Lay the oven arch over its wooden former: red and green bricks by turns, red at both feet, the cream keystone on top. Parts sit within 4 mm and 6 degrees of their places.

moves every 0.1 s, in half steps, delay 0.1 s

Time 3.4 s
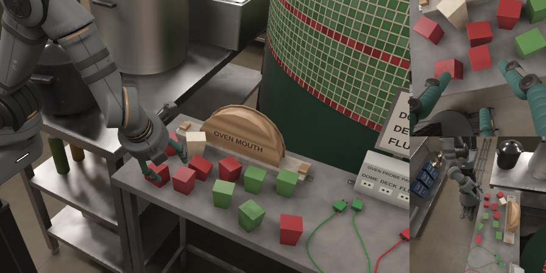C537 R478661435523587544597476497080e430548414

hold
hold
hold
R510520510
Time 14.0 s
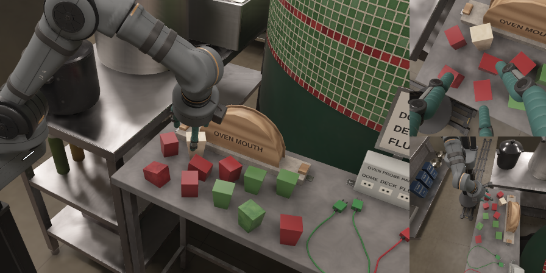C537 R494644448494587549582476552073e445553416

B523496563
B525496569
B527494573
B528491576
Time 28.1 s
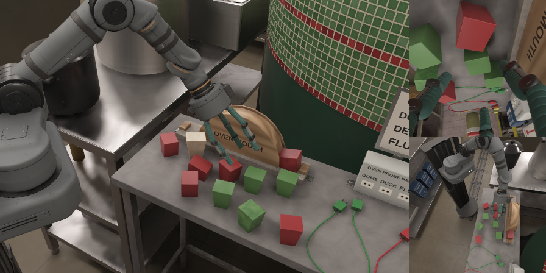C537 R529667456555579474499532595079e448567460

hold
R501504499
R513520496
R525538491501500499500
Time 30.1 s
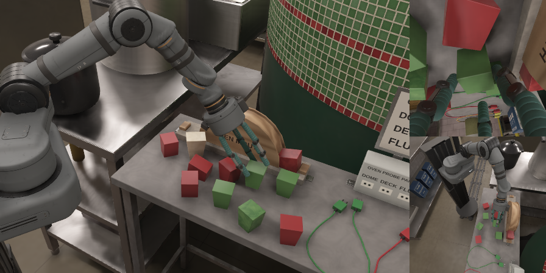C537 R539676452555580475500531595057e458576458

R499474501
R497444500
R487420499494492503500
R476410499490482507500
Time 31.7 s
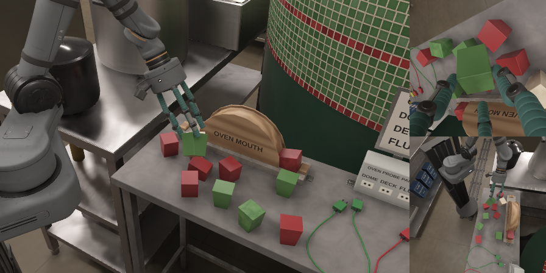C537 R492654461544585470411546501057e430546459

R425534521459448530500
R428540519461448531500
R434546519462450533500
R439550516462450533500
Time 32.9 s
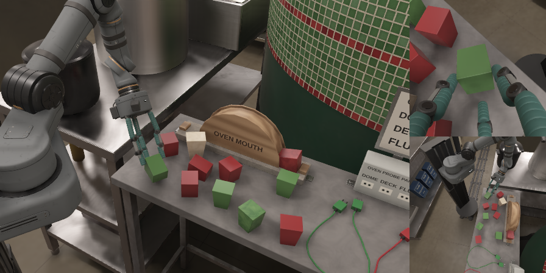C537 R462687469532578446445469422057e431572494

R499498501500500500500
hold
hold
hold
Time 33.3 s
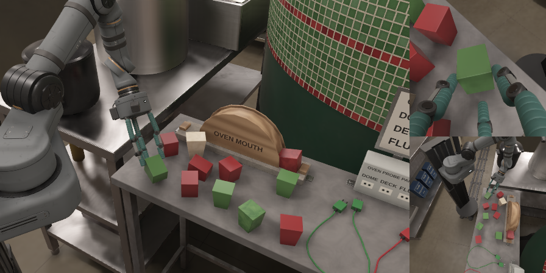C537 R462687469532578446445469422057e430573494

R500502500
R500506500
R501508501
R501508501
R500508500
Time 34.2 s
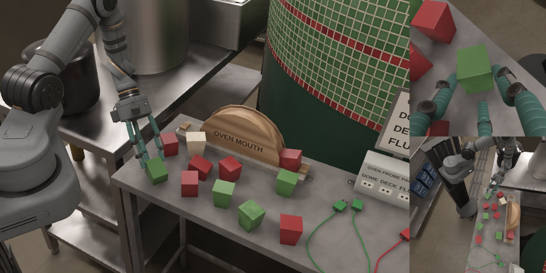C537 R462690469532578446445469423057e431575496

R500502500
R500500500
hold
R500500500500500500500
hold
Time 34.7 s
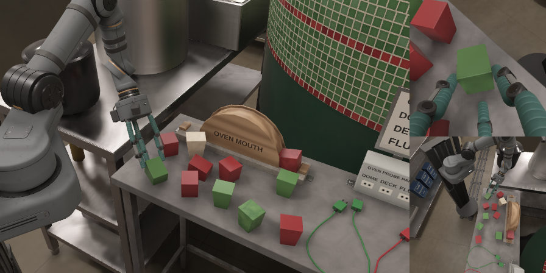C537 R462690469532578446445469422057e431575495

hold
hold
R500500500501500501516
hold
R500498500
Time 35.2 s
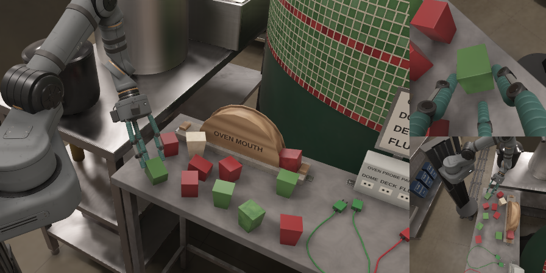C537 R462690469532578446445469422059e431575496

R499494504
R493482513
R487468521
R480444528
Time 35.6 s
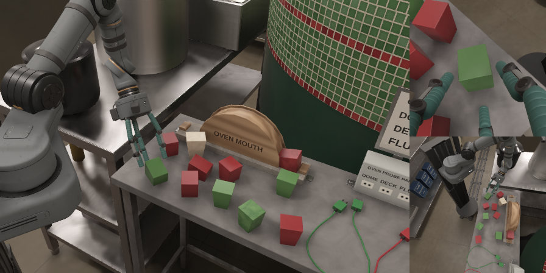C537 R462688471532578447445469422073e430573495

R479424533
R482414527
R487414518
R493430510499500501500
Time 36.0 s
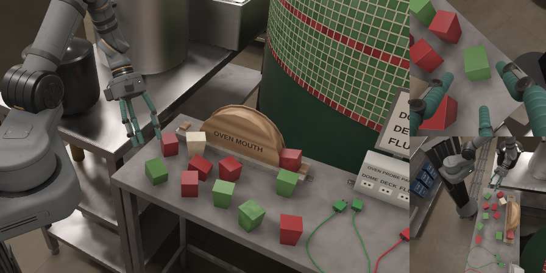C537 R458673477532579447445470422073e423563490

R496450504
R500474503
R501492501
hold
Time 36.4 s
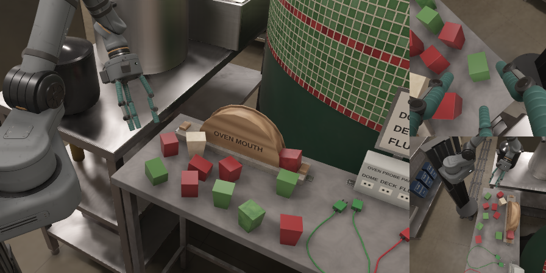C537 R457661479532579447446469422073e420556484

hold
B500500496
B500500483
B500500466
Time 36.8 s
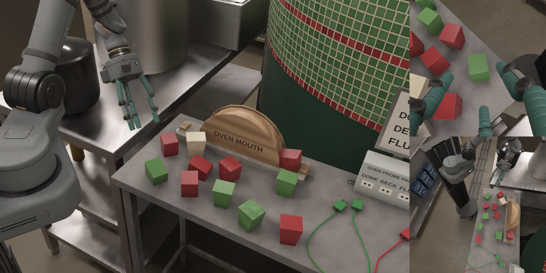C537 R457661478531578446445469422073e420556484

B499500451
B499500440
B500501435
B500501436
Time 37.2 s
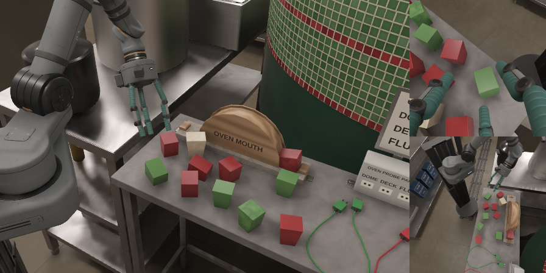C537 R468661469524578443435469430073e432556479

B500500443
B500500455
B500500471
B500500488
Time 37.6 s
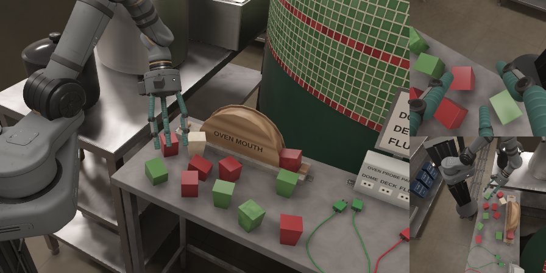C537 R480661454513579439424469443073e447556471

hold
hold
hold
hold
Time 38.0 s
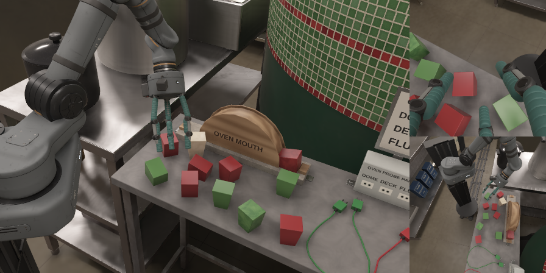C537 R481661453512578439423469444073e449556470

R492500503508510494509
R484500507518520487500
R480500509528532483500
R482502507534542480500
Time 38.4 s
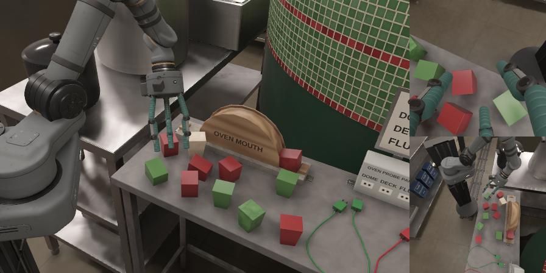C537 R480661454512582443418476448079e447554468

R483504509538550479500
R482506510538554481500
R479508510538556487500
R480510509538560490500
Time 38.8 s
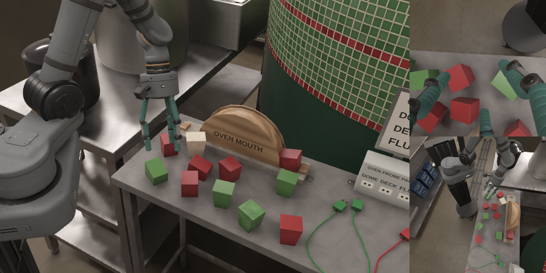C537 R475662455509593464402501478082e442547457

R482512507535562493500
R484514507533562498500
R484516507530564504500
R486516509528564508500e510502476
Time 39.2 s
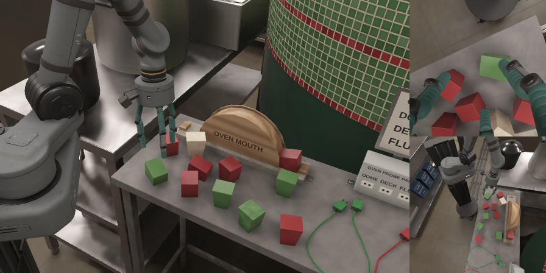C537 R471665457503599487404507526082e440543448

R487518507525564511500e510508482
R487518507523564514500e515514484
R492516509518558515500e520516486
R493518507516548515500e523516486
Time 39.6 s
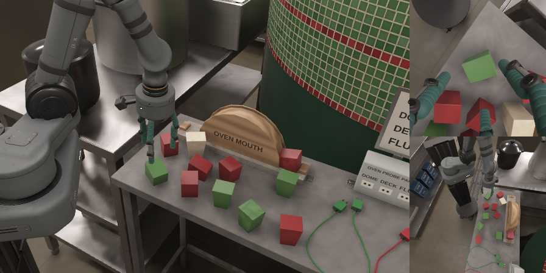C537 R468669459494600507428491568082e443545444

R494524506510532510500
R494526506504518507500
R496518504501508504500
hold
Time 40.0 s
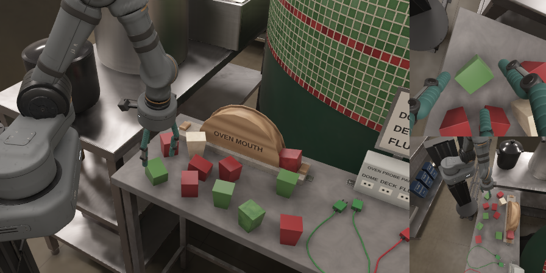C537 R467674460489598517449480584082e448549442

hold
hold
R497522506501500499500
R496546513
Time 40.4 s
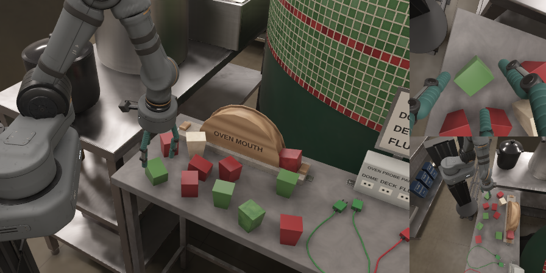C537 R467674460489598518450479584082e449549442

R493564516
R493568516500500497486
R493558510
R494540506500500500464
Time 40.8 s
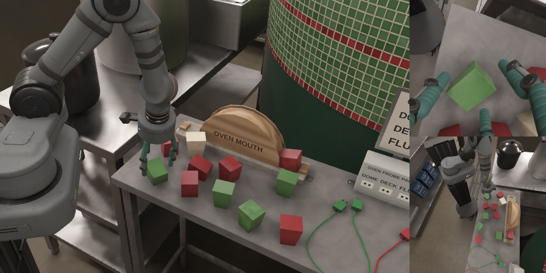C537 R465687463489598518450479584082e455559446

R497518503500500500500
hold
R501498501
R500494500
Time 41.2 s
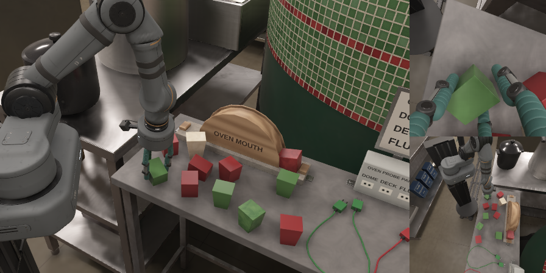C537 R465693464489598518450479584058e456563448

R500488500
R500484500
R500476500
R500470500
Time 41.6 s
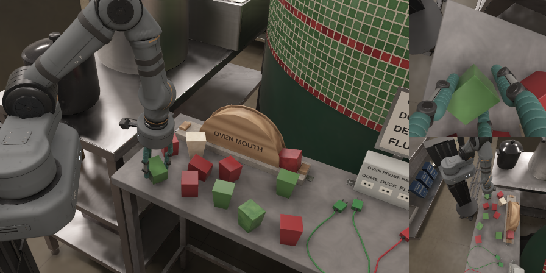C537 R465691464490598518450479584057e455562447

R499480499
hold
hold
R500498500
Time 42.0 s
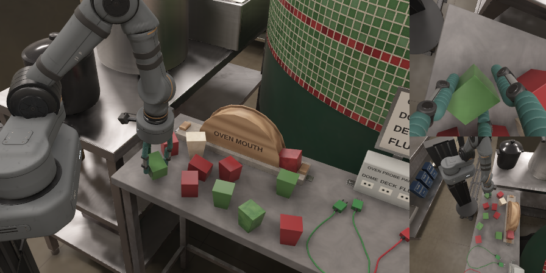C537 R465687464490598518450479584057e454558447

R500498500
hold
hold
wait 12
R507474499500504500500
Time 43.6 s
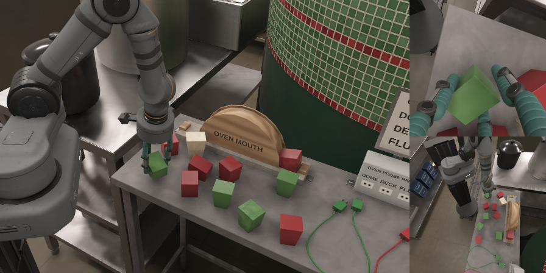C537 R465687464490598518450479584057e454558447

R520446500500512497500
R544432498501530493500
R564432496503548492500
R581436495506562491500
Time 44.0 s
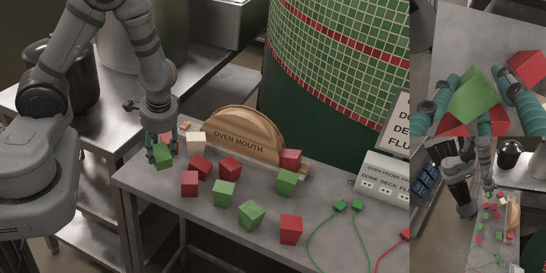C537 R471675464497598519464481591057e450551445

R592442495507568490500
R599448494508572491500
R599454494508572491500
R602458491510572493500
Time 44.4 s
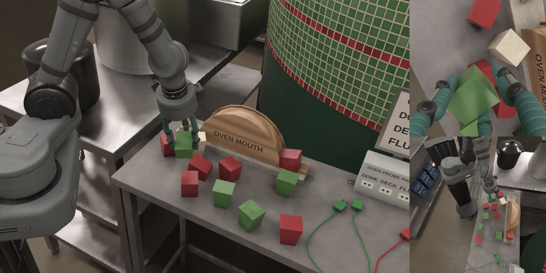C537 R492663462514597522512477596057e446545440

R602458491511572494500
R605462491510574496500
R607466491510574496500
R607472494511574494500
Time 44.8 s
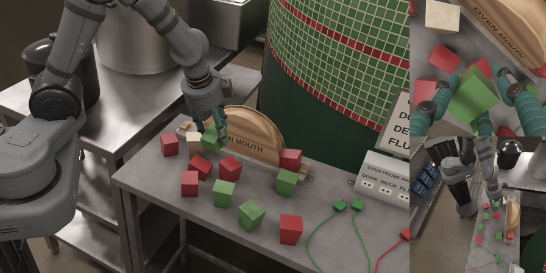C537 R514655460528595516560470574057e449545439

R609478495511574494500
R609486498510572493500
R610496502507572493500
R608508511507574493500
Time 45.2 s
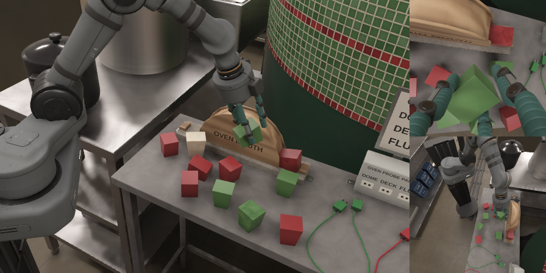C537 R538651459537593505588463530057e459551443

R605520517507574490500
R599536525504572487500
R591548531503568486500
R578558535501556487500
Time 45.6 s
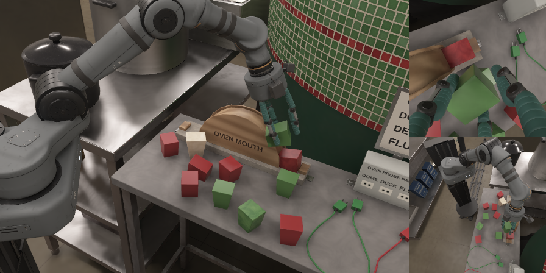C537 R561656462540591486588458479057e476568452

R562562537500542489500
R538558530500522492500
R514546523501506496500
R500522511
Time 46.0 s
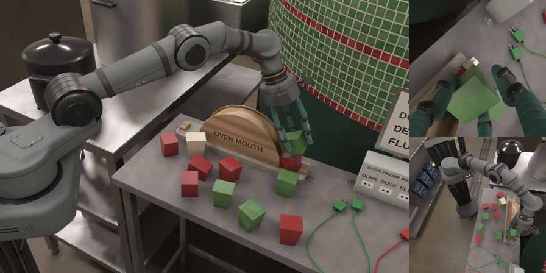C537 R573669469541588475576452457057e490591461

hold
R499500501
hold
hold
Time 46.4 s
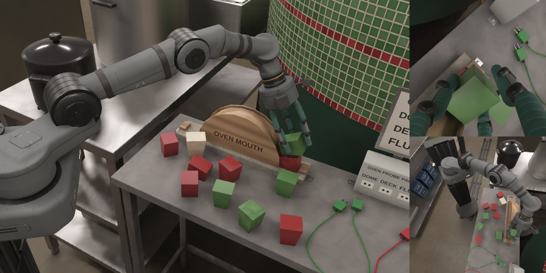C537 R573671470542588476576452457057e490594462

hold
R496500501
R494504500
R493506501
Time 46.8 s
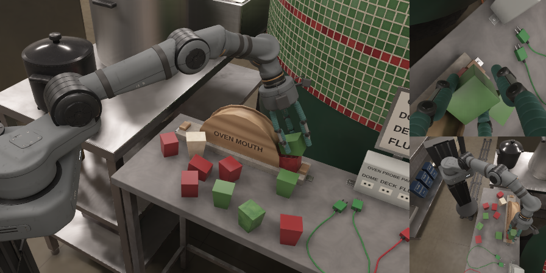C537 R572671470542588476576452457057e490594462

R494506503
R494506503
R494506503
R494506503
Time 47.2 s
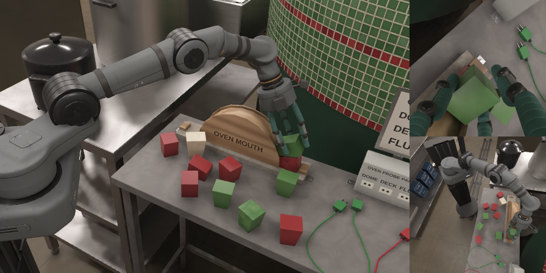C537 R571673471542588476576452457057e489594462

R493506504
R493506504
R494506503
R494504500
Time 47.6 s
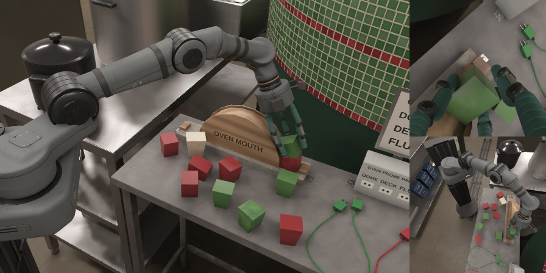C537 R570674471542588476576452457057e488595463

hold
hold
hold
hold
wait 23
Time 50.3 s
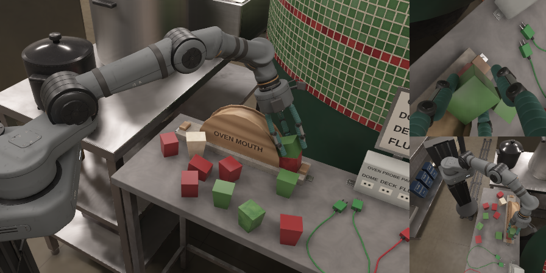C537 R570674471542587476576451457057e488594463

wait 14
R497504503500500503516
R497502503
R496502504500500500500
R497498500
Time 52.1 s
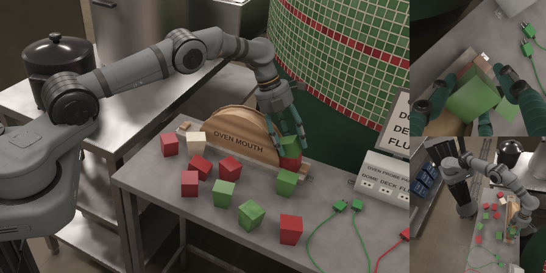C537 R570674472541588475577452457068e488595463

R497494500
R492480503
R480462509
R460438514
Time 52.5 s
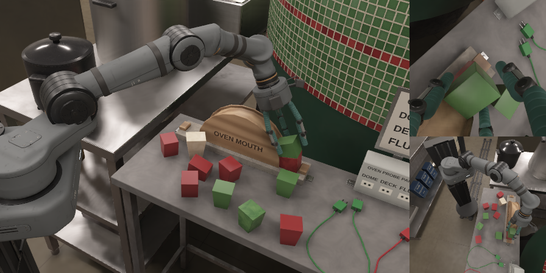C537 R568671472542588476576452457073e487593464

R443422514
R425420507499494501500
R412426497496486501495
R401442489490470504500
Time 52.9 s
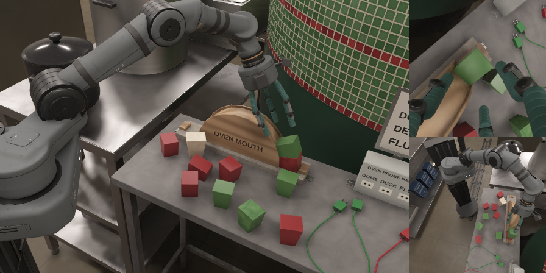C537 R555656475543588477578452460073e475578465

R392458483486454509500
R387480483483444514500
R384500483482442518500
R387524486482444524500
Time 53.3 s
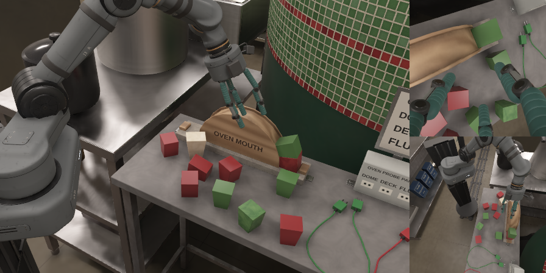C537 R531648472544588484589455495068e453559459

R390542489483444528500
R395558492485442535500
R402568493487444538500
R414574493490454533500
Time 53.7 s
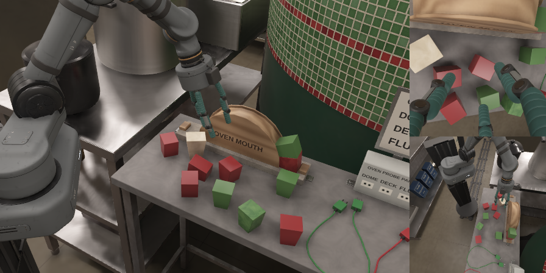C537 R507657470530595490589476538068e443552455

R425572496494468525500
R445560499499484516500e507520510
R467544499
R483524497
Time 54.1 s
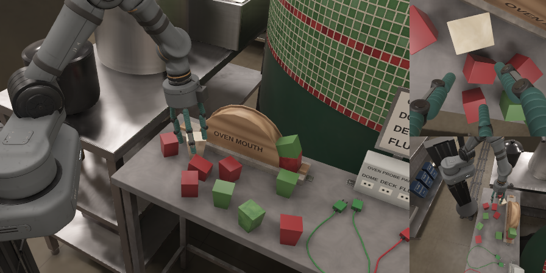C537 R493671469517598492582490556068e445554457

R496508499499500501500
hold
hold
R504524499
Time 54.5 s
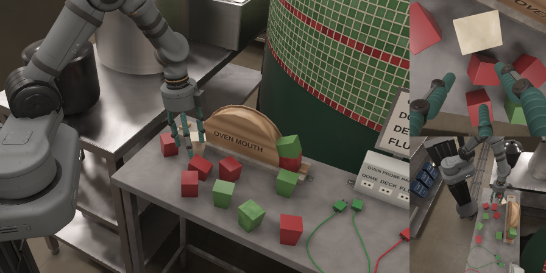C537 R492673469517598491582491556068e446556458

R511548497
R516566496
R517570494
R511558494
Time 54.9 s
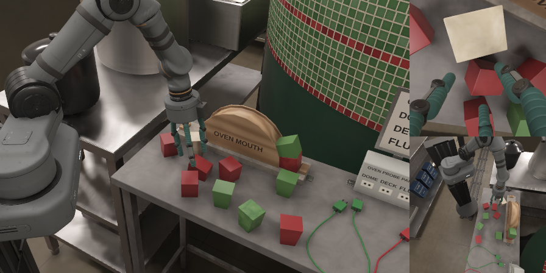C537 R495684468516598491582492556068e451562460

R507540496501500499478
R503520500
R501504501
R500496500
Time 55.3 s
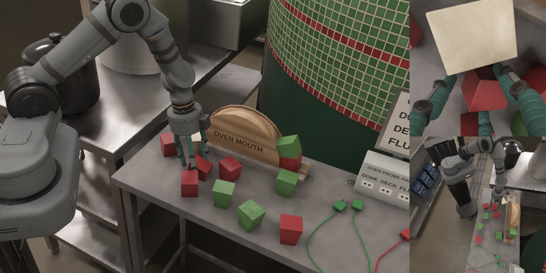C537 R496692468516598491582491556060e456569461

R500494500
R500490500
R500482500
R500474500
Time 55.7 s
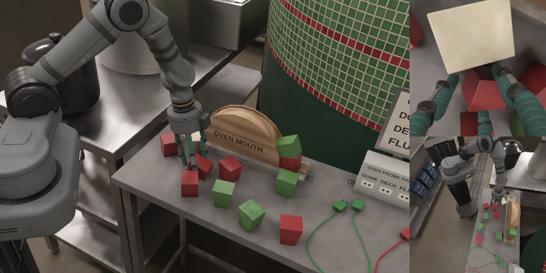C537 R496691468516598492582491556057e456568461

R500468500
R499478499
hold
hold
